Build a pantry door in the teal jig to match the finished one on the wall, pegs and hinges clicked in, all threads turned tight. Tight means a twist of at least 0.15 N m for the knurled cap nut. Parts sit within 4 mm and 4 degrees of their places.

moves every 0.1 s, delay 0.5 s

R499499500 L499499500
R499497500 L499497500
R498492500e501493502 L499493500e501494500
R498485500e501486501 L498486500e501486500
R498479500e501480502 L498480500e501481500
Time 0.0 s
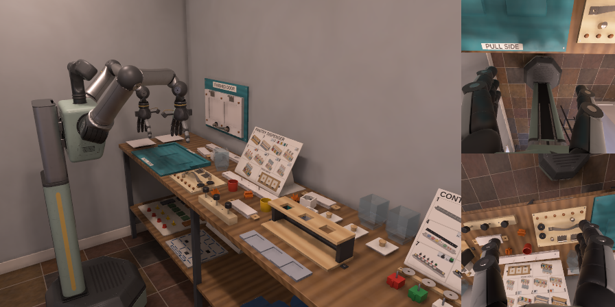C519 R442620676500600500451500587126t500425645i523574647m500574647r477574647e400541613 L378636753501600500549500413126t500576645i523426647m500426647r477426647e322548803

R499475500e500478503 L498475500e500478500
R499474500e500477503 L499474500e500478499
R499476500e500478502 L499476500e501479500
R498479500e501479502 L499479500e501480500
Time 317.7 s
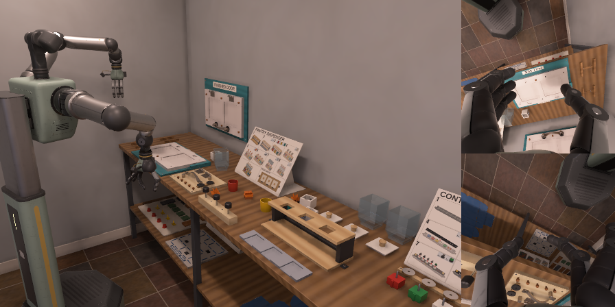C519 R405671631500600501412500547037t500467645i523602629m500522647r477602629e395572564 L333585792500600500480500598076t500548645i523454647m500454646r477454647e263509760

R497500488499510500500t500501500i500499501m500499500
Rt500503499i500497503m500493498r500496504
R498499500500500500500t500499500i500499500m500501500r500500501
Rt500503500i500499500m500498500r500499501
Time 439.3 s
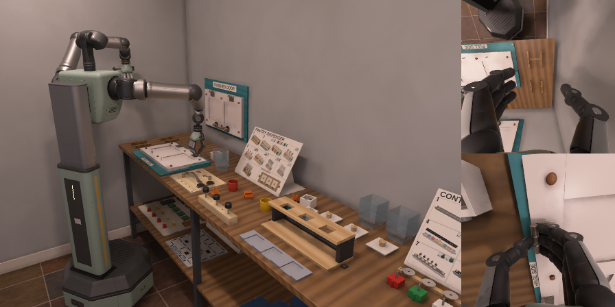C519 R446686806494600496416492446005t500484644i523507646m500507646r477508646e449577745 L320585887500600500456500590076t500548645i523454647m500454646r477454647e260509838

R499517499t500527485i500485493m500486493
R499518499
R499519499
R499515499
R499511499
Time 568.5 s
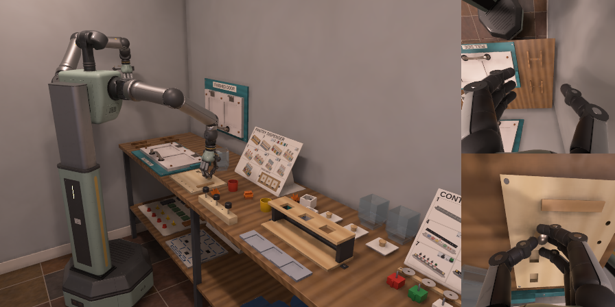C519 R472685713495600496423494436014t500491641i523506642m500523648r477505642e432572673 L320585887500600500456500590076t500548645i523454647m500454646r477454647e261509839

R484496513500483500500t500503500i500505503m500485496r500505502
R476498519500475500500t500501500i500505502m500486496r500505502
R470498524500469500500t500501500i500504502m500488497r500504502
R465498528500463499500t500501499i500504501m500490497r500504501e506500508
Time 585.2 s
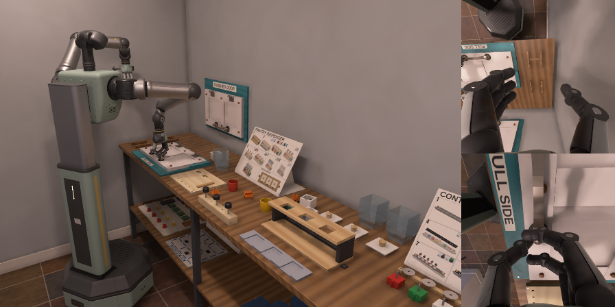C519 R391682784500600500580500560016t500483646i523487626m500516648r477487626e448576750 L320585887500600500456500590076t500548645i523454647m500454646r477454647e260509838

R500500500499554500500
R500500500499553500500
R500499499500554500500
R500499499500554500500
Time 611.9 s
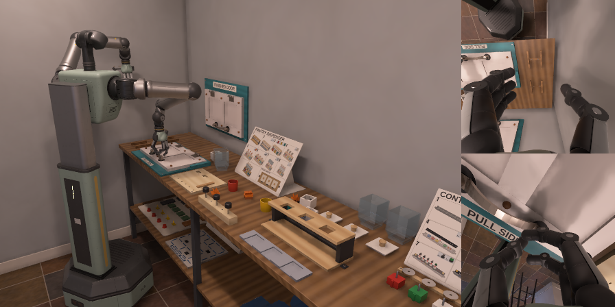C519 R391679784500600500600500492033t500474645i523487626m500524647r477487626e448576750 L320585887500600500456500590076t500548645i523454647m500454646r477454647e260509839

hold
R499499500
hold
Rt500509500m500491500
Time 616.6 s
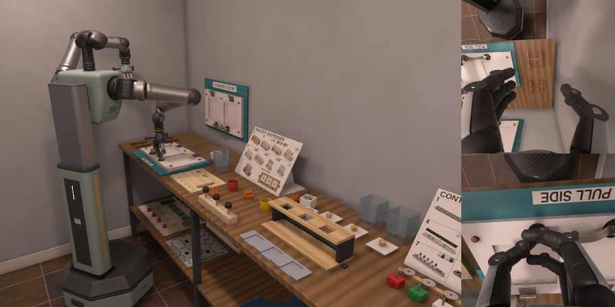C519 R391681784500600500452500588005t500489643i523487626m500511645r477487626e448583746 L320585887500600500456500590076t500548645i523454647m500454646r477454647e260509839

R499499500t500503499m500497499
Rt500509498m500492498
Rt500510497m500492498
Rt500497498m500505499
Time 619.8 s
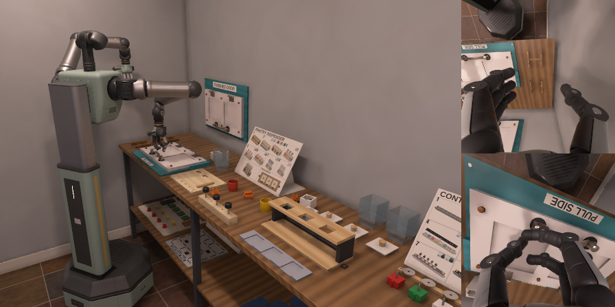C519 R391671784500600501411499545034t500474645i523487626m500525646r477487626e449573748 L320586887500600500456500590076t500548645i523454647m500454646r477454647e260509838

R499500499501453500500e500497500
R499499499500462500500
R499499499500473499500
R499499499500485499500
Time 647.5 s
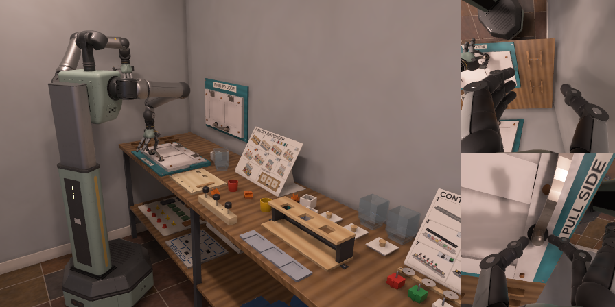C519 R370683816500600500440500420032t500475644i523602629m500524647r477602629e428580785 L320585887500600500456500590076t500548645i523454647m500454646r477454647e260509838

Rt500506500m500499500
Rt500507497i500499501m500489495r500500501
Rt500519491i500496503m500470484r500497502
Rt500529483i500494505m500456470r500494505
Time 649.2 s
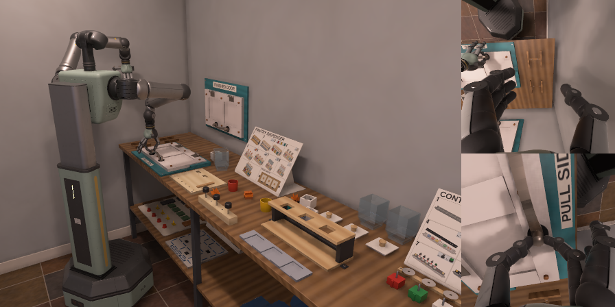C519 R370683816500600500406500466014t500484644i523585641m500515646r477586641e429583784 L320585887500600500456500590076t500548645i523454647m500454646r477454647e260509838

Rt500509497i500501500m500486495r500501500
Rt500499500m500500501
Rm500501500
hold
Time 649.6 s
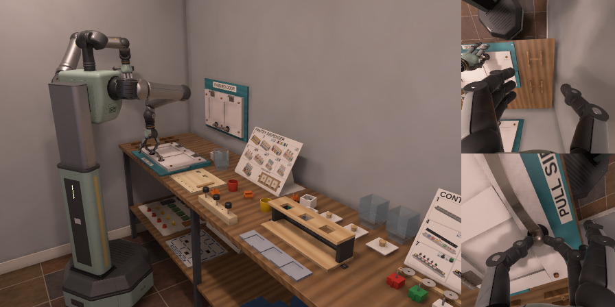C519 R370683816500600500403500477014t500484644i523579645m500515646r477578645e429583783 L320585887500600500456500590076t500548645i523454647m500454646r477454647e260509838

R500499499t500500499m500500499
Rt500498499m500502499
Rt500494499i500507496m500507499r500508496
Rt500492500i500515491m500508500r500515491
Rt500495500i500517489m500506500r500516490
Rt500498501i500515489m500502501r500515490
Ri500510492r500511492
hold
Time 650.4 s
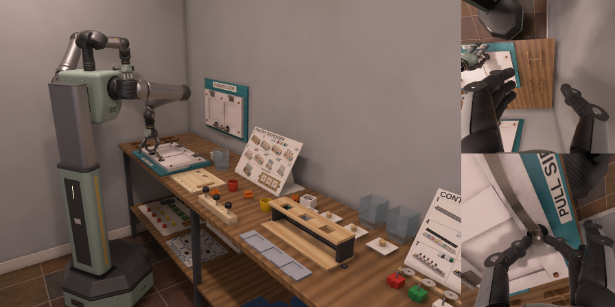C519 R370683816500600500403500477020t500480644i523580645m500518646r477579645e429583783 L320585887500600500456500590076t500548645i523454647m500454646r477454647e260509838

Ri500504497r500504497
hold
R499499499500498500500
R499500499500490500500
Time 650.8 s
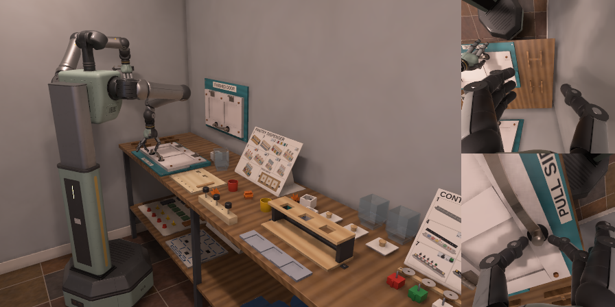C519 R370683815500600500403500477032t500474644i523596635m500524646r477595635e429583783 L320585887500600500456500590076t500548645i523454647m500454646r477454647e260509838

R500500499500480500500
R500499499501468500500e497492504
R500499499501460500500
R499499499500464500500
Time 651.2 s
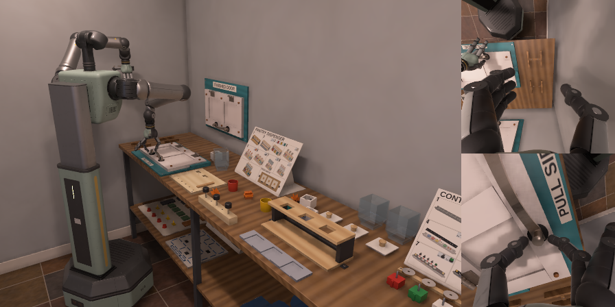C519 R370683816500600500403500477032t500475645i523603629m500524647r477602629e429583783 L320585887500600500456500590076t500548645i523454647m500454646r477454647e260509838

R499499499500474500500
R500499499500486500500
R500500499500495500500
hold
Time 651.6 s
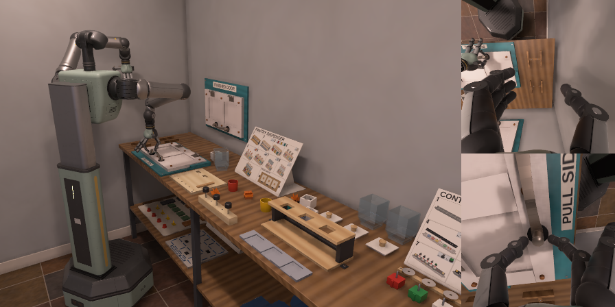C519 R370683816500600500417500444032t500475645i523603629m500524647r477602629e429581784 L320585887500600500456500590076t500548645i523454647m500454646r477454647e260509838

R499499499
Rt500502500m500497500
Rt500505500m500494500
Rt500505500
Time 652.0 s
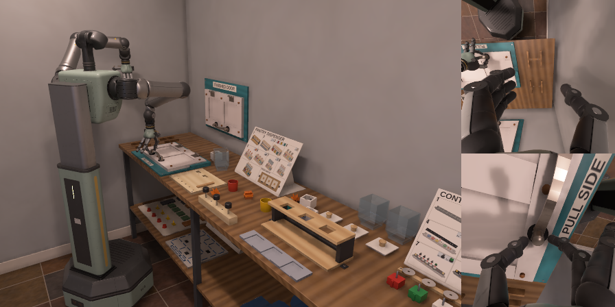C519 R370683816500600500440500420032t500475645i523603629m500524647r477602629e429579785 L320585887500600500456500590076t500548645i523454647m500454646r477454647e260509839

Rt500505500m500494500
Rt500505500m500494500
Rt500505500m500494500
Rt500505500m500499499
Rt500507497m500488495
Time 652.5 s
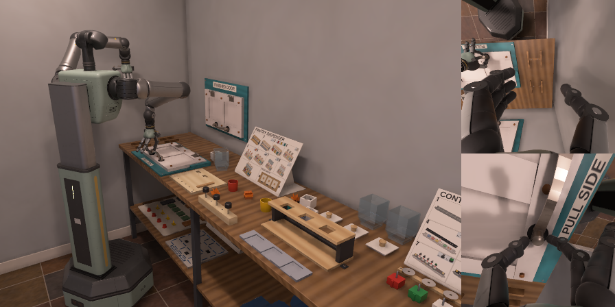C519 R370683816500600500440500420024t500478645i523603629m500520647r477602629e428579785 L320585887500600500456500590076t500548645i523454647m500454646r477454647e260509839

Rt500519491i500497503m500470484r500497502
Rt500529483i500494505m500456470r500494505
R500499499500502500500t500531482i500492506m500454467r500494505
R500499499500510500500t500531482i500493505m500454467r500494505
R500498498500518499500i500494505r500494505
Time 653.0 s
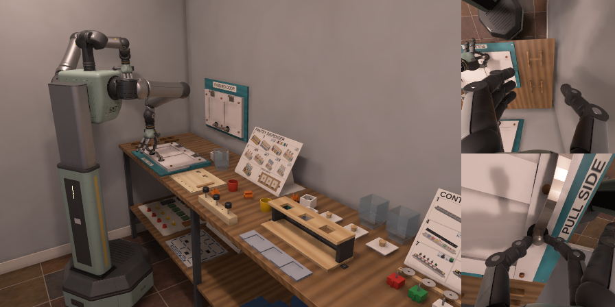C519 R370683816500600500440500420017t500482645i523603629m500517647r477602629e428579785 L320585887500600500456500590076t500548645i523454647m500454646r477454647e260509839

R499498498500522499500i500493504r500493505
R499498498500523500500i500493504r500493505
R500498498501524500500i500496503r500496503
R500498498501524500500r500496502
R500499498500524500500r500498501e500501500
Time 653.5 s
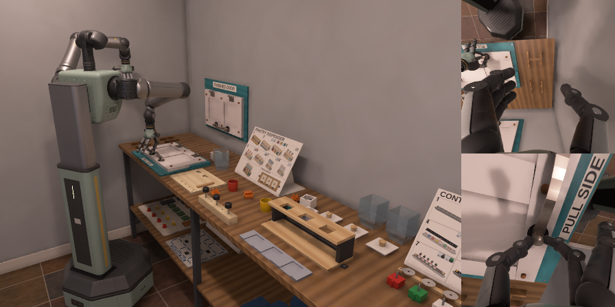C519 R370683816500600500435500424014t500484644i523595635m500515646r477596634e429580785 L320585887500600500456500590076t500548645i523454647m500454646r477454647e260509838

R500499498500522500500
R500499497500514500500m500455468r500497502
hold
hold
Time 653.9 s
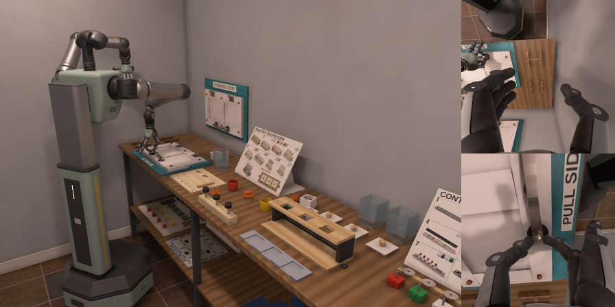C519 R370683816500600501411500454013t500484644i523586642m500514646r477589640e429582784 L320585888500600500456500590076t500548645i523454647m500454646r477454647e260509838

Rt500524488m500464479r500499500
Rt500509497m500486495r500501499
Rt500499500m500500501r500502499
Rm500501500
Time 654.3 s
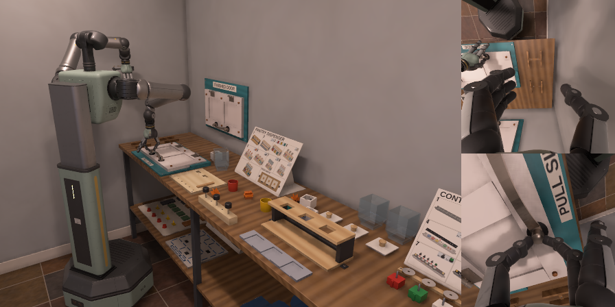C519 R370683817499600501403500477012t500484644i523589640m500513646r477586642e429583784 L320585888500600500456500590076t500548645i523454647m500454646r477454647e260509838

Rt500500499
Rt500500499m500500499
Rt500498499m500501499
R500499499t500494500i500504497m500507499r500505496
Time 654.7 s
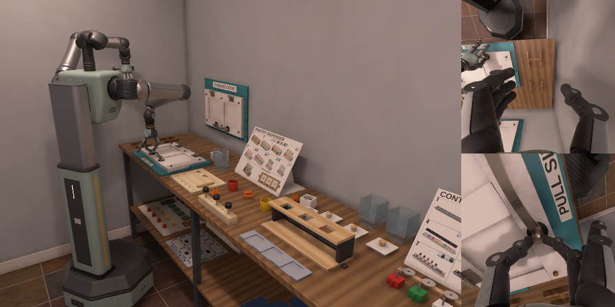C519 R370683816499600501403500477015t500482645i523589640m500514647r477585642e429583784 L320585888500600500456500590076t500548645i523454647m500454646r477454647e260509838

Rt500492500i500509493m500509499r500511492
Rt500494500m500507500r500512492
Rt500498501i500507495m500503501r500511492
Rr500507494
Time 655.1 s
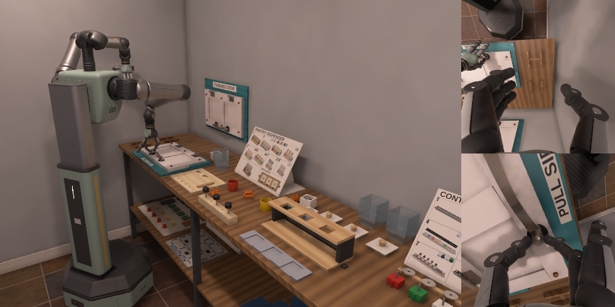C519 R370683815500600501403500477019t500480644i523589640m500517647r477586642e429583783 L320585887500600500456500590076t500548645i523454647m500454646r477454647e260509838

Ri500509493r500504496
Rt500501500r500503497
Ri500504496r500504496
Ri500503497r500504496
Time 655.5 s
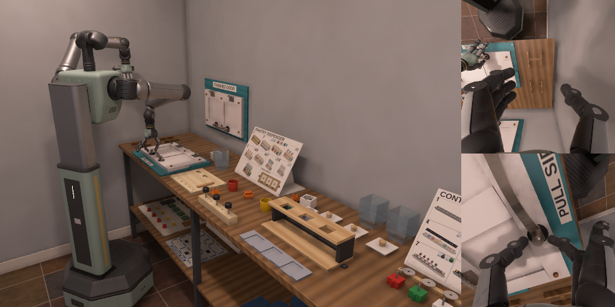C519 R370683815500600501403500477033t500474644i523593637m500524646r477597634e429583783 L320585887500600500456500590076t500548645i523454647m500454646r477454647e260509838

Ri500503497
R500499499500499499500
R500499499500491499500
R499500499500482500500
R499500499500478500500r500504496
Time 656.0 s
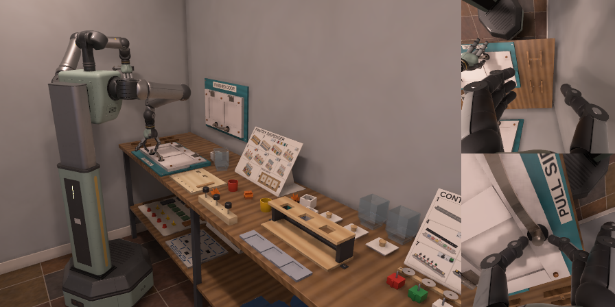C519 R370683815500600501403500477032t500474645i523599632m500524647r477598633e429583783 L320585887500600500456500590076t500548645i523454647m500454646r477454647e260509838

R499499499500479500500
R499499499500478500500
R500499499500479500500
R500499499500487500500r500506494
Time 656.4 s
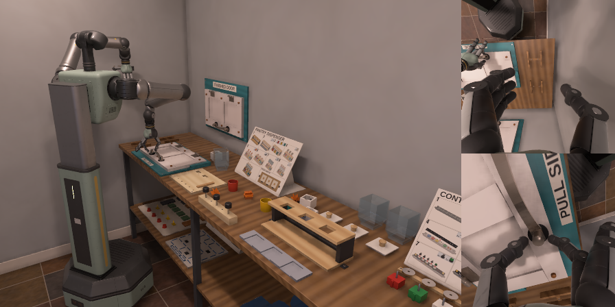C519 R370683815500600500405501468032t500475645i523599632m500524647r477598633e429582784 L320585887500600500456500590076t500548645i523454647m500454646r477454647e260509838

hold
hold
Rt500502500i500503497m500498500r500504496
Rt500505500m500495500
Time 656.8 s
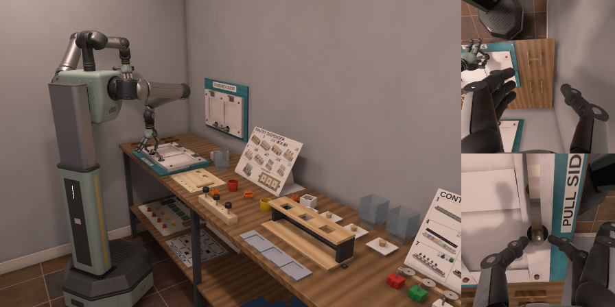C519 R370683815500600500421500439032t500475645i523599632m500524647r477598633e429581784 L320585887500600500456500590076t500548645i523454647m500454646r477454647e260509838

Rt500505500m500495500
Rt500505500m500495500
Rt500505500m500495500
Rt500505500m500495500r500504496
Rt500503500m500495500
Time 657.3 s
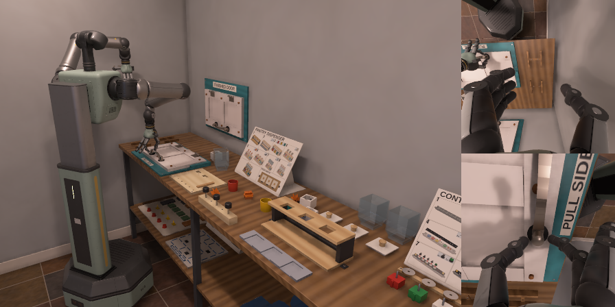C519 R370683815500600500426500433031t500475645i523599632m500523647r477599632e429581785 L320585887500600500456500590076t500548645i523454647m500454646r477454647e260509838

Rt500501499m500498499
Rt500513494i500502498m500480491r500503498
Rt500525487i500499501m500464478r500499500
R500500499500501500500t500533481i500496503m500455467r500496503
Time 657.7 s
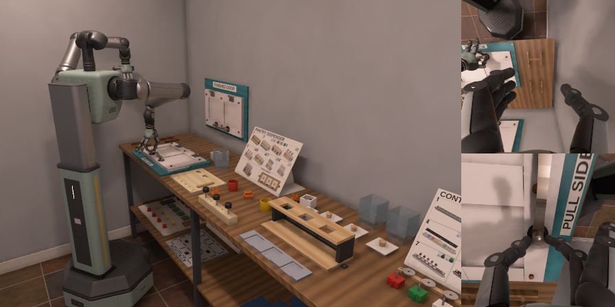C519 R370683816500600500426500433019t500481645i523599633m500517647r477598633e429581785 L320585887500600500456500590076t500548645i523454647m500454646r477454647e260509838

R500499499500509500500i500495504m500456469r500494505
R500499499500517500500i500494504r500493505
R500499499500520500500t500531483i500494504r500493505e499502500
R499499499500519500500r500494504
R499499499500512500500t500530483i500494504r500493504
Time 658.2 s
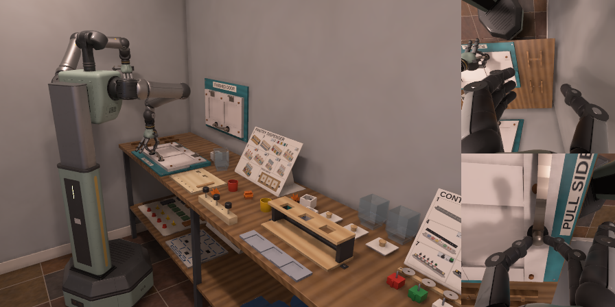C519 R370683815500600500426500433015t500482644i523598633m500515646r477599633e429581785 L320585887500600500456500590076t500548645i523454647m500454646r477454647e260509838

R499499499500505500500i500494504
hold
R500499498i500498501r500495502
Rt500524488m500465479r500497502
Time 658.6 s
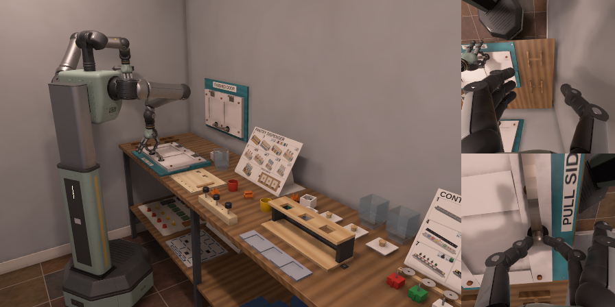C519 R370683816500600500412500452014t500483644i523590639m500515646r477590639e429582784 L320585887500600500456500590076t500548645i523454647m500454646r477454647e260509838

Rt500508497i500501499m500487495r500500501
Rt500499500m500500501r500503499
Rm500501500
hold
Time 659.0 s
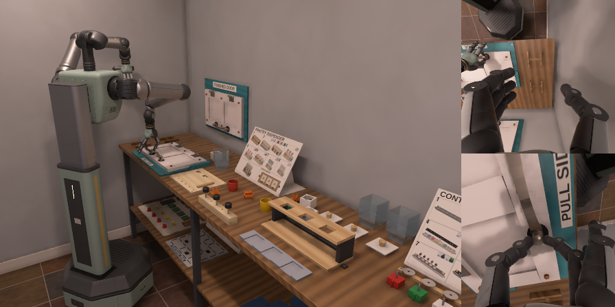C519 R370683816500600500409500459014t500483644i523585642m500515646r477585642e429582784 L320585887500600500456500590076t500548645i523454647m500454646r477454647e260509838

Rt500500499m500500499r500497501
Rt500498500m500502500r500503497
Rt500494500i500506497m500506500r500509494
Rt500492500i500511493m500507500r500516490
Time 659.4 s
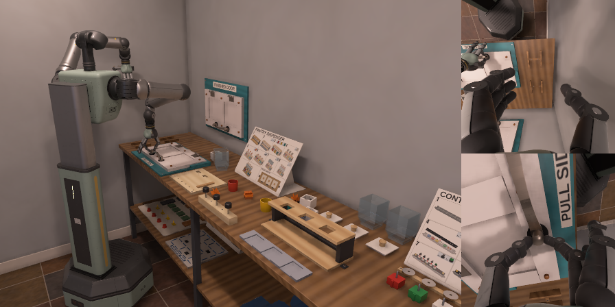C519 R370683816500600500409500459017t500482644i523585642m500516646r477585643e429582784 L320585887500600500456500590076t500548645i523454647m500454646r477454647e260509838

Rt500494500i500512492m500505500r500522484
Rt500498500r500517488
Rt500500501i500505496
Ri500504497
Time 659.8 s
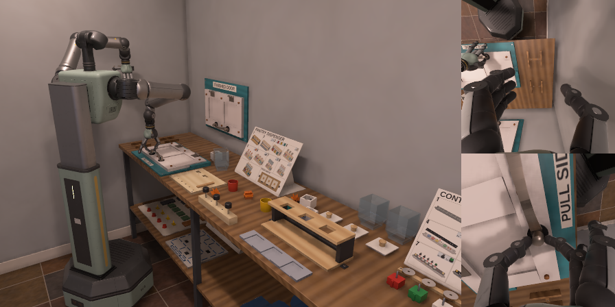C519 R370683816500600500409500459021t500480644i523586642m500518646r477578646e429582784 L320585887500600500456500590076t500548645i523454647m500454646r477454647e260509838

Ri500504497r500504496
Ri500504496r500504497
hold
hold
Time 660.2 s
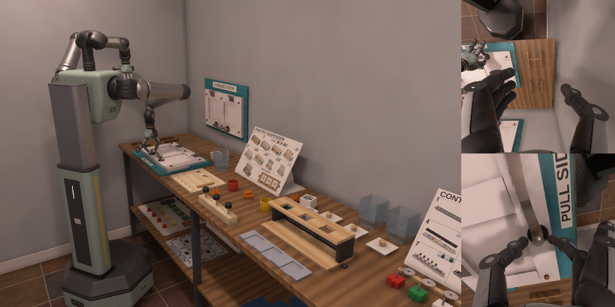C519 R370683815500600500409500459032t500474644i523597634m500524646r477597634e429582784 L320585887500600500456500590076t500548645i523454647m500454646r477454647e260509838

R499499499501496500500
R499499499501491500500
R500500499500487500500
R500500500500484500500
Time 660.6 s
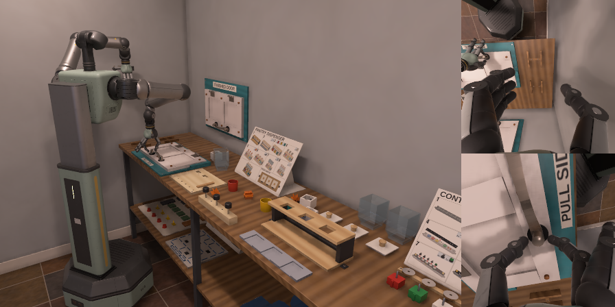C519 R370683816500600500409500459032t500475645i523600631m500524646r477600632e429582784 L320585887500600500456500590076t500548645i523454647m500454646r477454647e260509838

R500500500500483500500
R499500499500484500500
R499500499500487500500
R499500499500490500500
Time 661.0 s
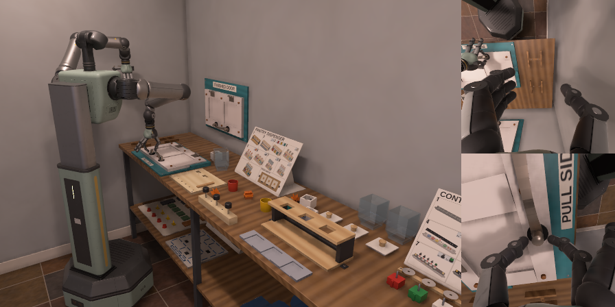C519 R370683816500600500413500451032t500475645i523602629m500524646r477602629e429582784 L320585887500600500456500590076t500548645i523454647m500454646r477454647e260509838

R500499499500495500500e497497503
Re499495502
hold
hold
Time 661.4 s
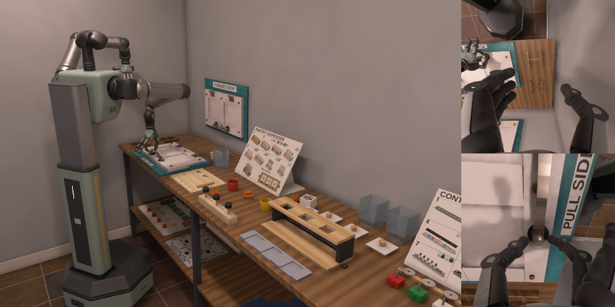C519 R370683816500600500427500432032t500475645i523602629m500524646r477602629e429581784 L320585887500600500456500590076t500548645i523454647m500454646r477454647e260509838

hold
hold
R500500499
hold
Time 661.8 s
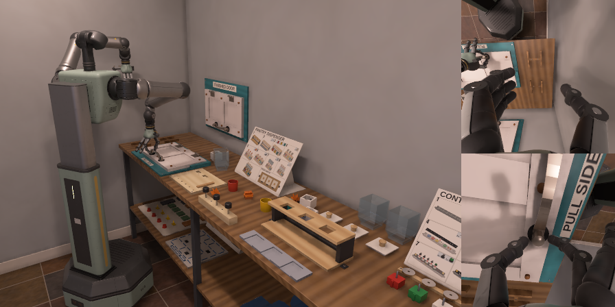C519 R370683816500600500432500427032t500475645i523602629m500524646r477602629e428580785 L320585887500600500456500590076t500548645i523454647m500454646r477454647e260509838

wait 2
Rt500504500m500497501
Rt500505500m500496501
Rt500505500m500495500
Rt500505500m500494500
Rt500505500m500494500
Rt500505500m500495500
Rt500505500m500499500
Rt500508497i500499501m500486495r500499501
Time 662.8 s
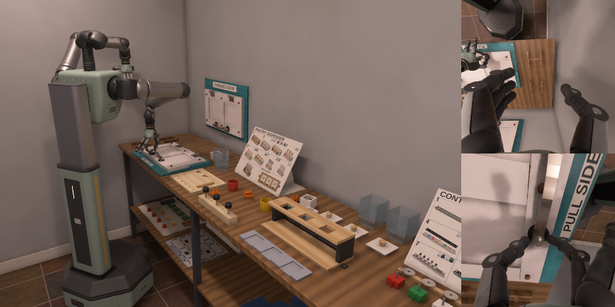C519 R370684816500600500432500427026t500478645i523602629m500521647r477602629e428580785 L320585887500600500456500590076t500548645i523454647m500454646r477454647e260509838

Rt500524488i500496503m500463479r500495504
Rt500536476i500494505m500447457r500494505
Rt500539472i500494505m500445451r500494505
R500499498t500539472i500494505r500494505
Rt500538473i500494505r500494505
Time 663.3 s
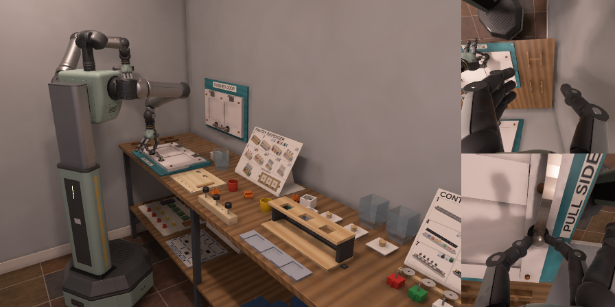C519 R370684816500600500432500427018t500482646i523602629m500518648r477602629e428580785 L320585887500600500456500590076t500548645i523454647m500454646r477454647e260509838

Ri500493505m500445451r500493505
Rt500538474i500493504r500494504
Ri500493504
R499498498501504499500i500493504r500496502
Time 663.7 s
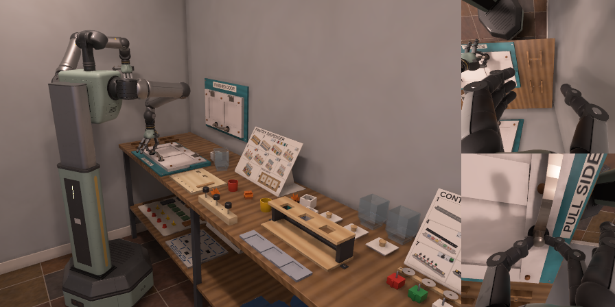C519 R370684816500600500432500427013t500485644i523597634m500516646r477597634e428580785 L320585887500600500456500590076t500548645i523454647m500454646r477454647e260509838

R499498498500511499500i500493504r500496502
R499499498500517500500i500493504r500496502
R500499498500519500500i500494503r500495502
R500498497500515500500
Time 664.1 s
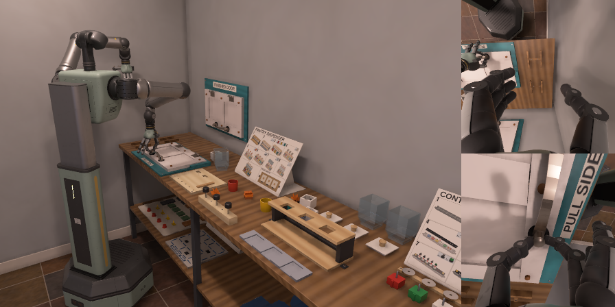C519 R370684816500600500432500427013t500485644i523589639m500516646r477589640e429580785 L320585887500600500456500590076t500548645i523454647m500454646r477454647e260509838

R500498497500508500500r500495502
Rr500496502
hold
hold
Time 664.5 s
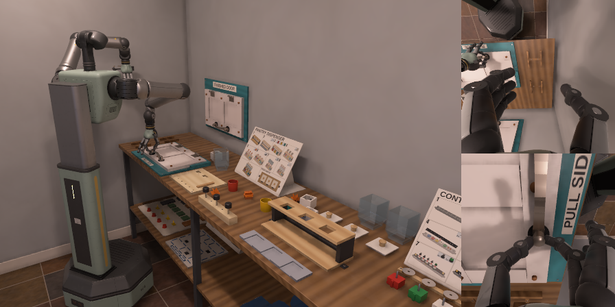C519 R370684816500600500420500440013t500485644i523581644m500515646r477585642e428581785 L320585888500600500456500590076t500548645i523454647m500454646r477454647e260509838

Rt500521490m500466481r500499500
Rt500499500m500499500r500501499
Rm500500501r500502499
Rm500501500
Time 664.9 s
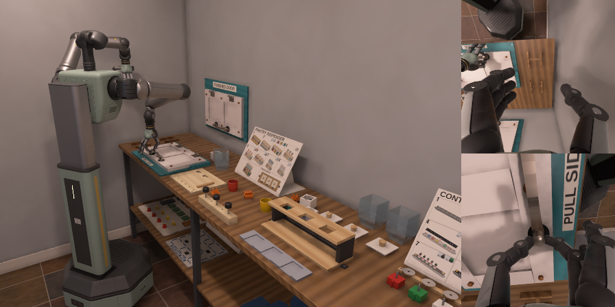C519 R370684816500600500415500448013t500485644i523578645m500515646r477579645e429582784 L320585888500600500456500590076t500548645i523454647m500454646r477454647e260509838

Rt500501499
Rt500500499m500500499
Rt500497499i500502499m500504499r500501499
Rt500492500i500513493m500507499r500511494
Rt500491500i500514492r500514492
Rt500494501i500516490m500504500r500514492
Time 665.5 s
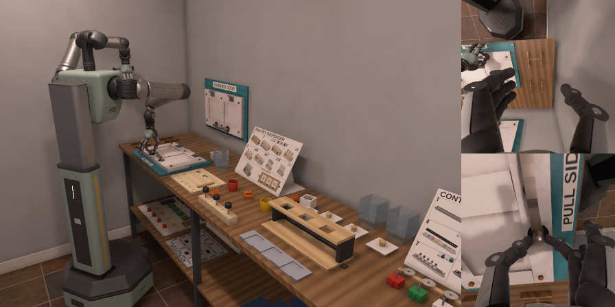C519 R370684816500600500415500448018t500482645i523578645m500518648r477580644e429581784 L320585887500600500456500590076t500548645i523454647m500454646r477454647e260509838

Rt500498501i500513491m500501500r500512492
Ri500510492r500510493
Ri500506495
Ri500503497r500503497
Ri500503498r500503498
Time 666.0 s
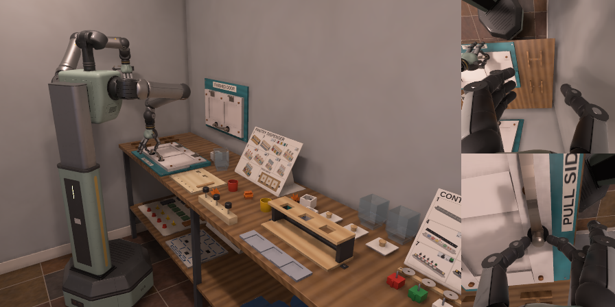C519 R370684815500600500414500448031t500475644i523589639m500524646r477590638e429582784 L320585887500600500456500590076t500548645i523454647m500454646r477454647e260509838

Rr500503497
Ri500503497
R500494499r500501499
R500484498e501487501
